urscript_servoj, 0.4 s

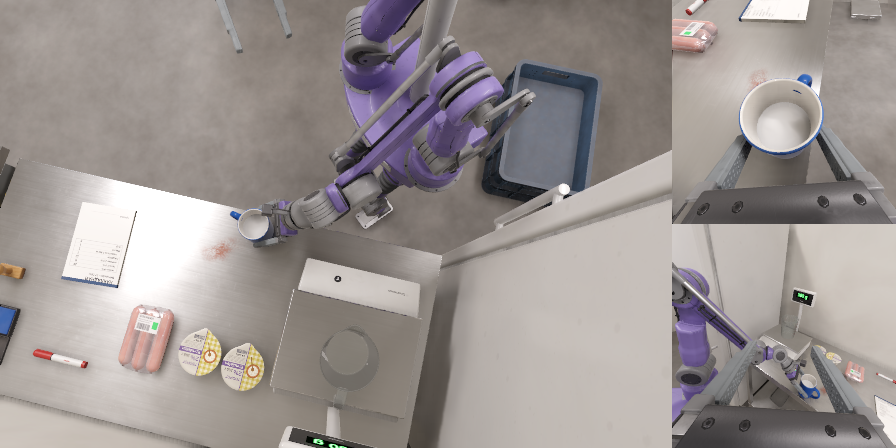R joints 35 -25 71 76 111 77, 262 -97 457, 20 95 -24, 98 -19 3, 80. L joints -1 3 135 26 45 143, 466 91 39, 63 -32 -71, -45 -89 0, 77. Torso joints 311. Camera 399 363 1141, -10 -15 -98, -85 53 0
servoj([0.6114, -0.4332, 1.2444, 1.3310, 1.9446, 1.3398]) # right
rq_move(0) # right
servoj([-0.0248, 0.0553, 2.3595, 0.4457, 0.7836, 2.4906]) # left
rq_move(9) # left
set_torso([0.311])

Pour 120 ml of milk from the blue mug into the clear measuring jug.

servoj([0.6128, -0.4349, 1.2438, 1.3309, 1.9460, 1.3391]) # right
servoj([-0.0067, -0.0086, 2.2712, 0.4566, 0.7909, 2.4746]) # left
rq_move(41) # left
